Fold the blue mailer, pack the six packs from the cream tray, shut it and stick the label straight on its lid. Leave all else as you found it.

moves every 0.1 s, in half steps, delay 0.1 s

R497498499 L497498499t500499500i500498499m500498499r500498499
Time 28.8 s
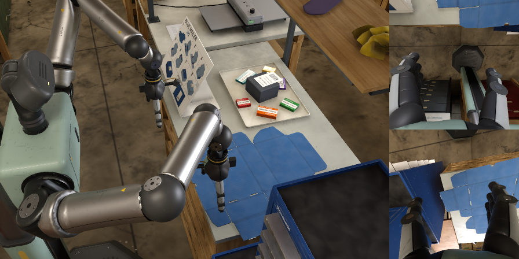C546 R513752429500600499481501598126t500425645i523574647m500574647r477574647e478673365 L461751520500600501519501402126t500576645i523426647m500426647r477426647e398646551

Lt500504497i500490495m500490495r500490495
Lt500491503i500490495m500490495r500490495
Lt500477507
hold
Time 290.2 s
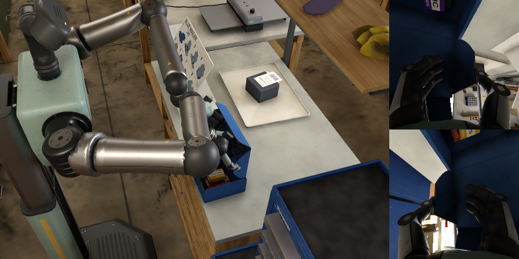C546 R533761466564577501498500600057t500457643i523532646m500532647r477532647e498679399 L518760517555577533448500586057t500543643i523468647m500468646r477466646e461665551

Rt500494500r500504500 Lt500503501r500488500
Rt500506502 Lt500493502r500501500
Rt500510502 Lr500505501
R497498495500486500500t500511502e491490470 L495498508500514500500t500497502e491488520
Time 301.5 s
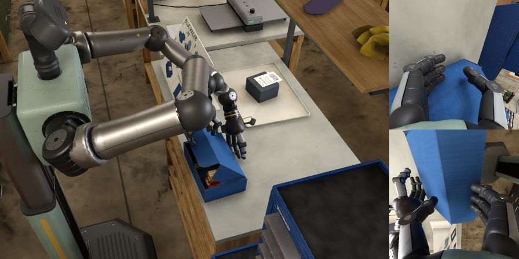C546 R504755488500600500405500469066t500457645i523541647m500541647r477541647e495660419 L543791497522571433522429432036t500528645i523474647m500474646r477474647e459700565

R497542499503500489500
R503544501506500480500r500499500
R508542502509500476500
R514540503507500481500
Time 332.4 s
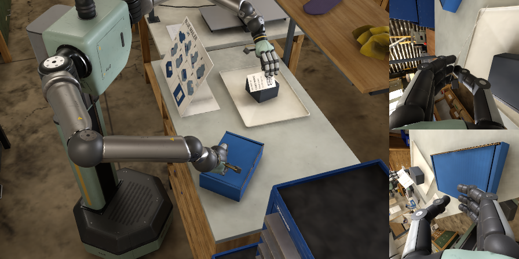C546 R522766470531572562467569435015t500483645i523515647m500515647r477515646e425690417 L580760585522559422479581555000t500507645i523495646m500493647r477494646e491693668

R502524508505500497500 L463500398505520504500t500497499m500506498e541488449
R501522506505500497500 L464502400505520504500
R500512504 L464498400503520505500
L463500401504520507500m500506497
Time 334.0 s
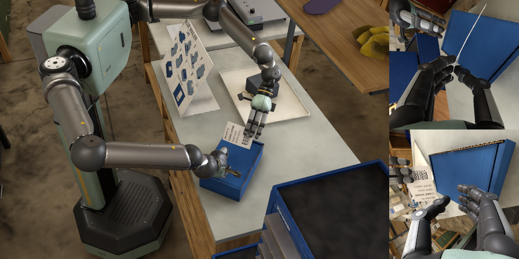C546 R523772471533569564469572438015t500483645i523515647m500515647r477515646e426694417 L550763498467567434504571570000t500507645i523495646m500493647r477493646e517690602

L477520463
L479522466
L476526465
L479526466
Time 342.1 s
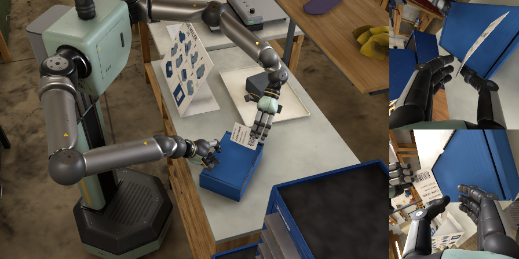C546 R515773481563567540444574464015t500483645i523516646m500516647r477516647e410702412 L557765500467567434506572570010t500520645i523491647m500493647r477490646e516692594

R476488503500528500500 L461486479483512480500r500504500
L455492476480516475500r500504500
L454496474480516475500t500499500i500501500r500499500
L454494472478516476500t500495499i500501499m500502499r500500499
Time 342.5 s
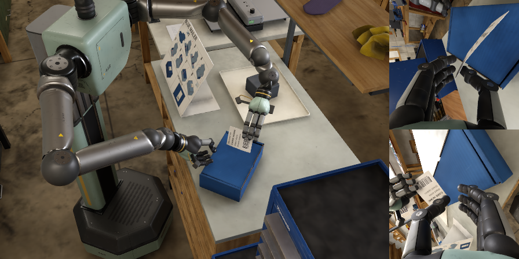C546 R511771481569567529439574474015t500483645i523516646m500516647r477516647e406702411 L549762495470564429524577559006t500520645i523495647m500496647r477494646e517691601

L453494473477516474500t500492497i500503498m500504498r500501498
L454494474477516474500t500492497m500504498r500503499
L454492474477516474500t500494498i500503499m500504499
L457494475481514477500t500498499i500501500m500502499
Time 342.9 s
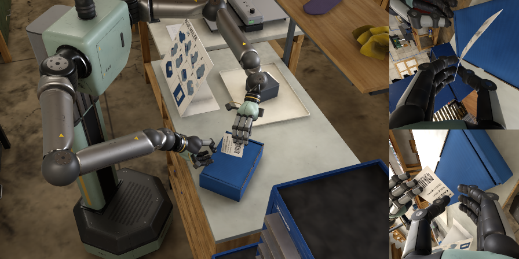C546 R511771481568567529439574474015t500483645i523516646m500516647r477516647e406702411 L539761488473557422546579542000t500514643i523498645m500498646r477495645e517693606

L473496486489508486500t500499500
Lm500503499
hold
L499498503498500501500i500501500
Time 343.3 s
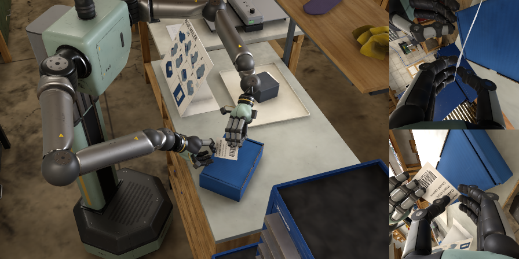C546 R511771481568567529439574474015t500483645i523516646m500516647r477516647e406702411 L535761485474554420555577534000t500514643i523498645m500498646r477496645e517694607

Lt500498500
R499500503498496501500 L499500503
R504502500495484503500 L503508501496504498500t500497499i500501500m500503499r500501500
R510504496491468508500 L508518498495508496500m500504499
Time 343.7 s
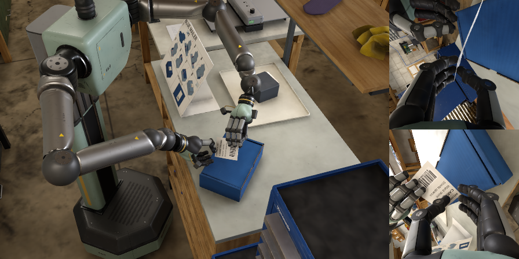C546 R511772481567567531439574472015t500483645i523516646m500516647r477516647e407701411 L535761485473553420555577533000t500514643i523499645m500498646r477496645e517694608

R510504494487462510500 L511520498496506498500t500497499
R511504495487460510500 L513520502497504499500t500496499i500501500m500505498r500501500
R510504496490460511500 L511520507i500502500r500501500
R510502496490460511500 L512518512
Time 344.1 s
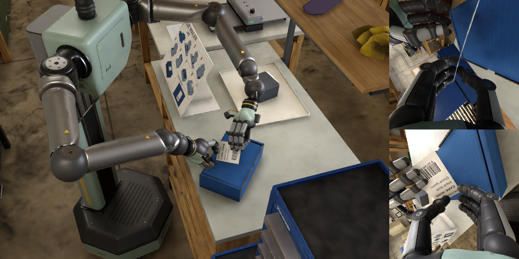C546 R513773480552575542445566449015t500483645i523516646m500516647r477516647e412698413 L538766484471552420557577529000t500513643i523499645m500498646r477497645e516698604

R511502498487460510500 L511516510t500495499m500506498r500501500
R512504497487460510500 L511516510t500495498i500502499
R511506495487462510500 L510516508m500507497r500502500
R512504497487462510500 L510516508t500495498
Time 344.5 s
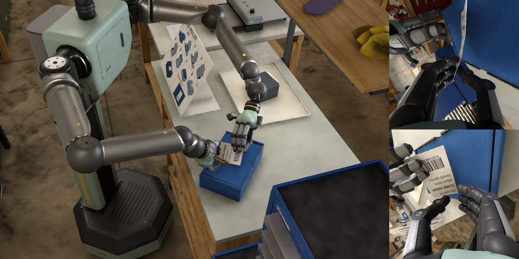C546 R516775479532582548459558429015t500483645i523516646m500516647r477516647e423695416 L541770486471552420557577529000t500513644i523501645m500498647r477498645e516700603

R511504498487460510500e575470541 L507516507
R509504499489462509500e571470543 L507516507i500501500
R506502499493478504500 L504516507m500507497
R501500502497492502500 L503514505
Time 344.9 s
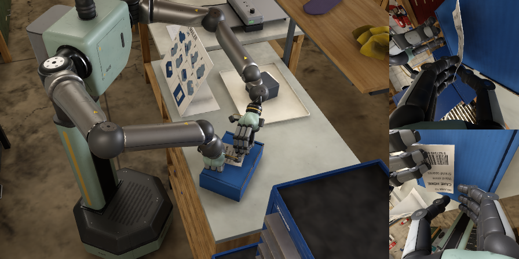C546 R518776478513587548477549416015t500483645i523516646m500516647r477516647e437689424 L543774487470552420557577528000t500513644i523501645m500499647r477499645e516703602

R496500500 L502514503t500494498m500508497
L501512502
hold
L499500503m500508496r500501500
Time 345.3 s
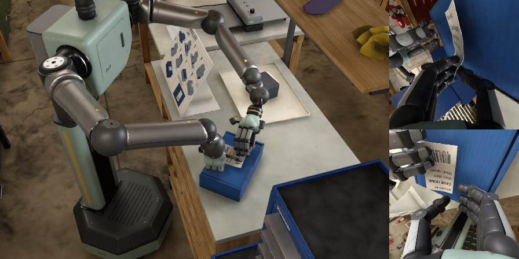C546 R518776478512587547478548415015t500483645i523516646m500516647r477516647e439688425 L544777488471552420557577529000t500513644i523501646m500499647r477499645e516705601

hold
hold
R508500516
R519502531 L498500501
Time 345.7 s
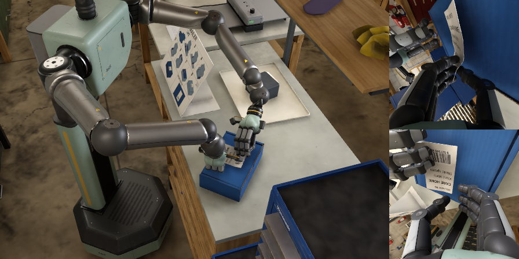C546 R518776478512587547478548415015t500483645i523516646m500516647r477516647e439688425 L544777488471552420557577529000t500513644i523501646m500499647r477500645e515705601

R526504538
R525506536
R519508531
R515510524 L497500502
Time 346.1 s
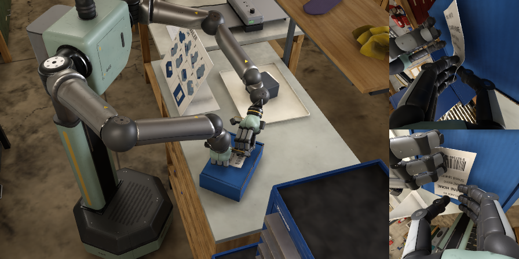C546 R524778486512587547478548415015t500483645i523516646m500516647r477516647e445689430 L544778488471552420557577529000t500513644i523501646m500499647r477500645e515705601

R510514520
R508516516
R505514511 L498500501
R501512506
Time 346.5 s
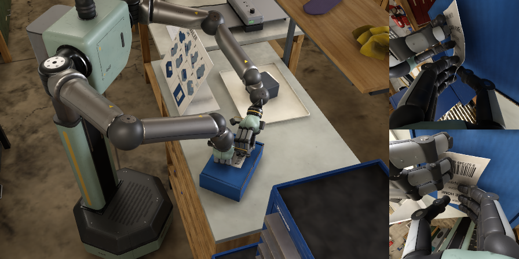C546 R526781490512587547478548415015t500483645i523516646m500516647r477516647e448691433 L544778488471552420557577529000t500513644i523501646m500499647r477500645e515705601

R499510503i500500501 Li500503499m500509496
R498510501
R497510499
R497512499
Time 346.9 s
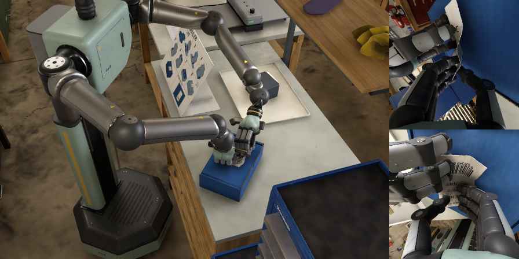C546 R527782490513587547478548415014t500483645i523513646m500515646r477514646e449692434 L544778488471552420557577529000t500513644i523503645m500499647r477500645e515706601

R497512499i500504502
Ri500505502m500502501r500503501
Rt500501500i500506502r500504501
Rm500503501r500505501
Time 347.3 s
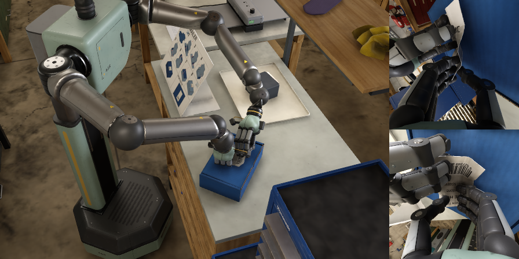C546 R527783489513587547478549415014t500482645i523512645m500513646r477512645e449693434 L544778488471552420557577529000t500513644i523504645m500499647r477500645e515706601

Ri500507503r500506502
R494502501t500502500i500507503m500504501
R493492500i500508503m500504502r500506503
R490486495r500506502
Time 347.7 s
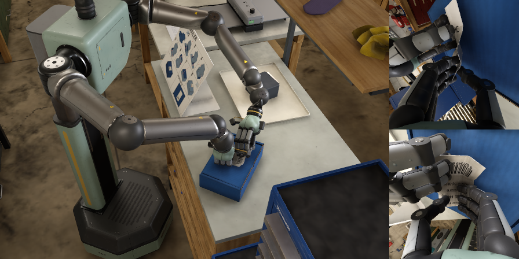C546 R526782489513587547478548415015t500483645i523515647m500515646r477514646e449692434 L544778488471552420557577528000t500513644i523503645m500499647r477500645e515706601

R487484490m500501500
R480484482t500499500i500501500m500499499r500499499
R476486477t500499500i500497499m500498499r500497499
R476488472i500496499
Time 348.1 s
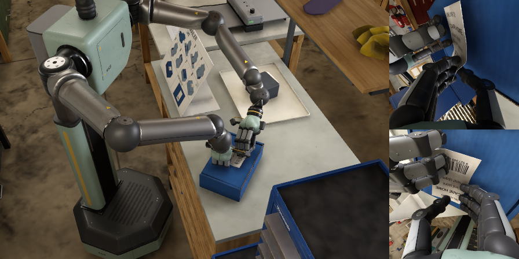C546 R524780486512588547478548415016t500483645i523520648m500516647r477518647e446691431 L544778488471552420557577528000t500513644i523503645m500499647r477500645e515706601

R479490473i500496499
R487492482
hold
hold
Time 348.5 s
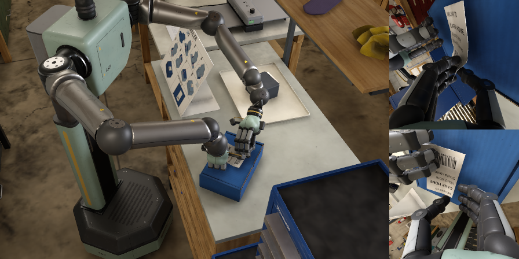C546 R520778481512587547478549415015t500483645i523516647m500516647r477516647e442689428 L544778488471552420557577529000t500513644i523503645m500499647r477500645e515706601

hold
R498500501500506500500 L497496502500494500500
R499500498500512500500 L497494499500488500500
R498500497500514500500 L497494499499486498500m500510495
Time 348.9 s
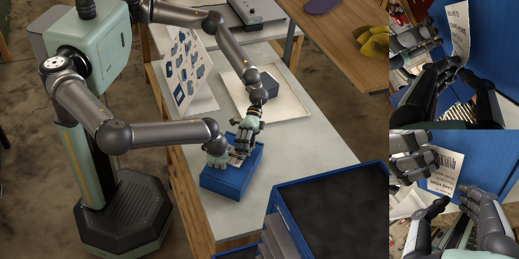C546 R521778481514587546475548416015t500483645i523516647m500516647r477516647e442690427 L544778488473552419556577530000t500513644i523503645m500499647r477500645e515706602

R499500498500514500500 L497496499499486498500
L497500499500486500500e501504506
L500502500500488500500
Li500499500
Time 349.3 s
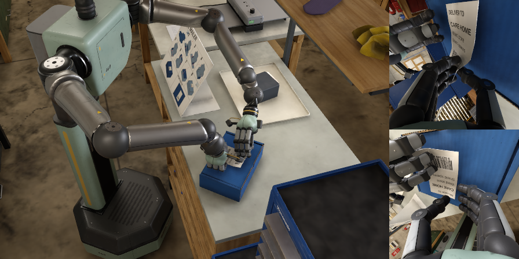C546 R521778481517587545469549418015t500483645i523516647m500516647r477516647e440691426 L544778487482552416553577536000t500513644i523503645m500499647r477500645e516706606

L498500501498498501500
hold
hold
L498496501i500502500m500509495
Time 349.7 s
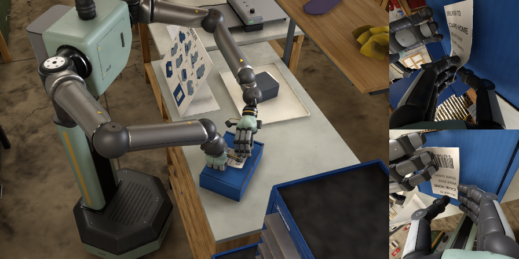C546 R521779481517587545469548418015t500483645i523516647m500516647r477516647e440691426 L544778487483551416552577536000t500513644i523502645m500499647r477500645e515706607

hold
hold
L497498499
R496498500
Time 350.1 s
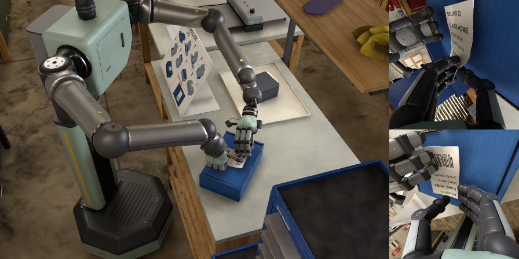C546 R521779481517587545469548418015t500483645i523516647m500516647r477516647e440691426 L544778487483551416552577536000t500513644i523502646m500499647r477500645e515706607

hold
hold
hold
R506502513500502500500
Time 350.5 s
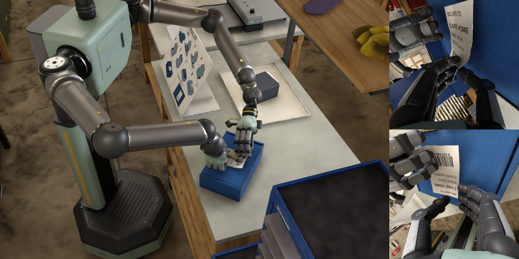C546 R520779481517587545469548418015t500483645i523516647m500516647r477516647e439691426 L544778487483551416552577536000t500513644i523502646m500499647r477500645e515706606

R514504522500504500500
R516506526500506500500
R514506522499506498500
R509506518
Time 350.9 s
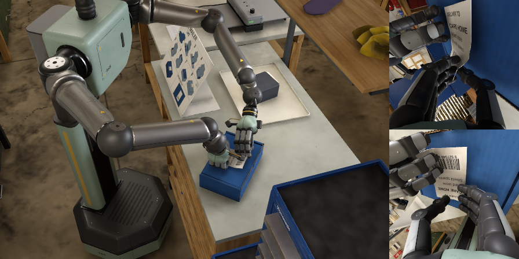C546 R523780485518587545466548419015t500483645i523516647m500516647r477516647e442692428 L544778487483551416552577536000t500513644i523502646m500499647r477500645e515706606

R502508511500502500500
R499510506
R500508504500502500500
R499506503
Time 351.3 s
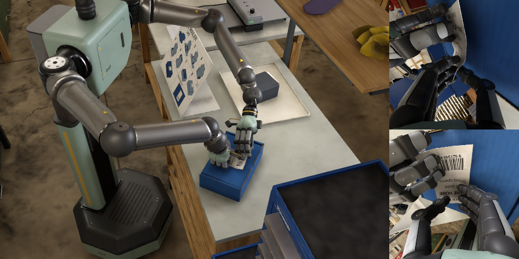C546 R525782487519588544465548420015t500483645i523515647m500516647r477516647e443693429 L544778487483551416552577536000t500513644i523502646m500499647r477500645e515706606

R498506501i500501500
R497508499i500502500
R497510499
Ri500504501
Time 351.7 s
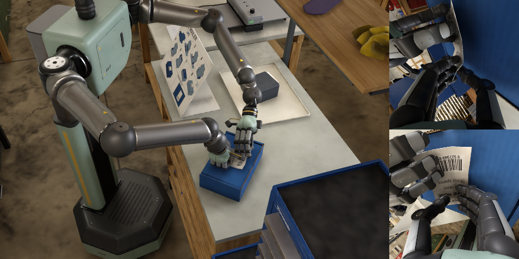C546 R525783486519588544465548420014t500483645i523513646m500514646r477513646e444694429 L544778487483551416552577536000t500513644i523503646m500499647r477500645e515706606

R498508501m500502501
Ri500506502m500503502r500504502
hold
Ri500507502m500504502r500505502 Lt500496499m500507497
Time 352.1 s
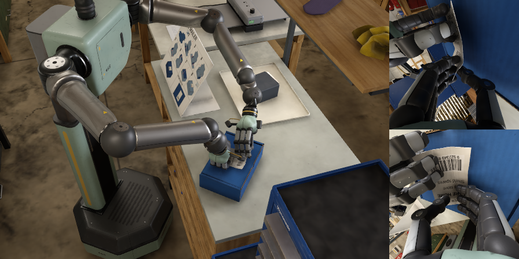C546 R525783486519588544465548420013t500483645i523512645m500513646r477513646e444694429 L544778487483551416552577536000t500513644i523503646m500499647r477500645e515706606

Ri500507503 Lt500499500m500502499
Ri500508503m500505502r500506502 L497496499t500501500i500499500m500499500
Lr500499500
Rm500506502 Lt500501500i500498500m500499500r500498500
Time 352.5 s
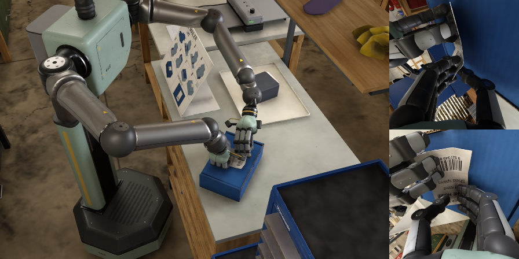C546 R525783486519588544465548420013t500483645i523514646m500514646r477514646e444694429 L544778487483551416552577536000t500514644i523503645m500498647r477500645e515706606

Ri500508503r500506503 L498496501t500501500i500498500
Rr500507503 Lt500503499i500496500m500497499r500496500
Ri500508502 L500496500t500508500i500490501m500492500r500490501
Ri500508502m500506501 Lt500511500i500486501m500487500r500486501
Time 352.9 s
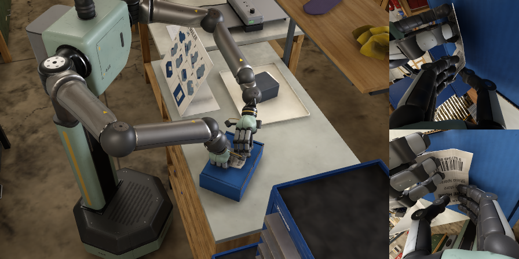C546 R525782487520587544465548420014t500483645i523514647m500515647r477514646e444694429 L544777486483551416552577536002t500516644i523500645m500496647r477497645e515706606

Rr500507502 L504496500t500511500i500486501m500488500
Ri500508502 L508498502t500509500i500490501r500493501
L510498501r500496501
Rr500507502 L513498502i500497500m500499500
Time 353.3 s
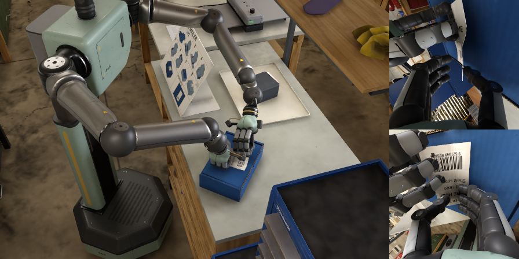C546 R525782487520587544465549420015t500483645i523515647m500515646r477515646e444694429 L544777486483551416552577536026t500528645i523485647m500484647r477485646e515706606

L515496502t500501500
Rm500505502r500508502 L514496503t500499500
L512496504t500498500
Lt500497500
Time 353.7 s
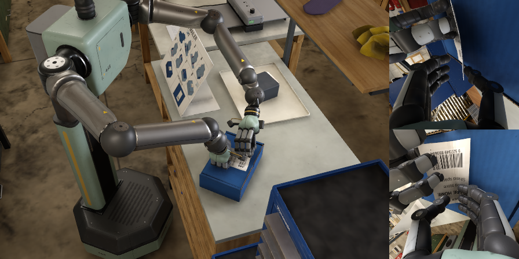C546 R525782487520587544465549420015t500483645i523516647m500516646r477515646e444694429 L546777486482551416552578536027t500528645i523484647m500483647r477484647e515706605

Lt500497500
Lt500497500
hold
Lt500498500
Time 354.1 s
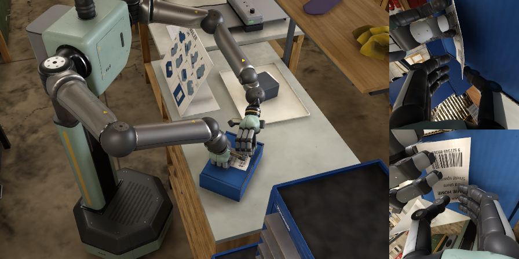C546 R525782487520587544465549420015t500483645i523516647m500516646r477515646e444694429 L547777486483551416552577536025t500526645i523483647m500483647r477484647e515706605

Lt500498500
hold
Ri500506502r500508503 L498500501502500499500
Rm500505502 Lt500499500
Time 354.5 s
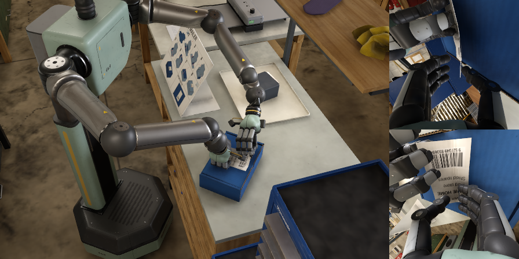C546 R525782487520587544465549420015t500483645i523516647m500516646r477515646e444694429 L547777487483551416552577536023t500524645i523483647m500483647r477484647e515706605

R494508499 L494498499t500498500
R494506499 L491498501t500497500
R494500499i500505502 L489498502t500497500
R492494498 L489498502t500497500
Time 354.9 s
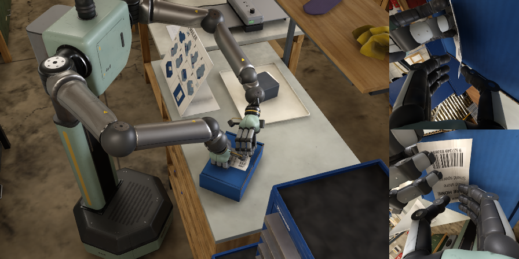C546 R525782487520587544465549420016t500483645i523517647m500516647r477516647e444694429 L547777487483552416552577537021t500522645i523483647m500483647r477484647e515706605

R489490497i500503501m500503501 L488496500t500497500
R488486496m500501500r500504501 L487496501
R488484491500498500500i500497499m500497499 L488498503
R485486488500494500500i500495498m500496498r500495498 L488498503
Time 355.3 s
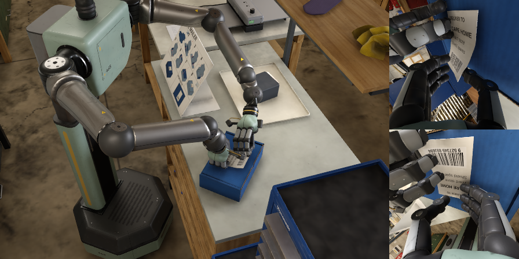C546 R523780486519588544465548420019t500483645i523520648m500519648r477522649e442693428 L544777487483552416552577537018t500519645i523483647m500483647r477484647e516706606

R483490487500494500500r500494498 L488498503
R485492488500494500500 L489498505
R490494492m500499500r500497499 L492498502
R493496497500498500500
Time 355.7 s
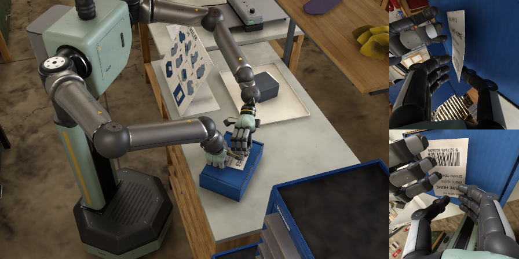C546 R521778483517588545468548418016t500483645i523516647m500516646r477517647e440691426 L542777487483552416552577537018t500519645i523483647m500483647r477484647e516705608

L497500502
R498500501
hold
hold
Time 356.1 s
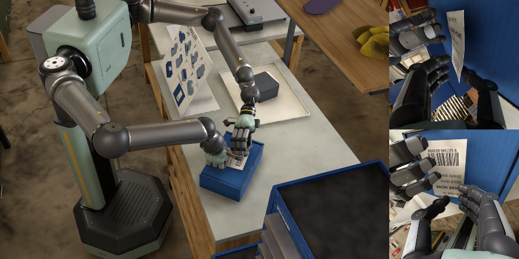C546 R520778482517588545469548418015t500483645i523516647m500516647r477516647e440691426 L542777487483552416552577537018t500519645i523483647m500483647r477484647e516705608

hold
hold
hold
hold
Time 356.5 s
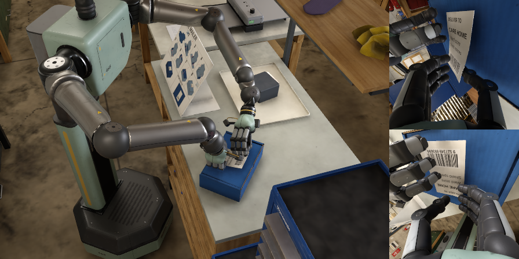C546 R520778482517588545469548418015t500483645i523516647m500516647r477516647e440691426 L542777487483552416552577537018t500519645i523483647m500483647r477484647e516705608

R498496497509502495500 L498498501508494505500
R496492490518502491500 L498498504516490511500
R496492486523502491500 L497496502522488512500
R497494488523504491500 L498498501521488511500e505474474
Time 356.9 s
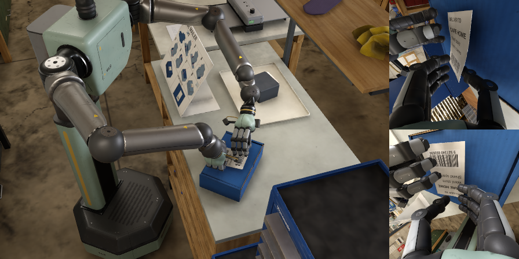C546 R520777481521583552470556423015t500483645i523516647m500516647r477516647e436693424 L542777488484557419546576545017t500519645i523483647m500483647r477484647e516704607

R498494489521504492500 L500500504520488514500
R498492489518502491500 L501500506518488515500
R499494494513502494500 L501502506517488516500
L501504506516488518500
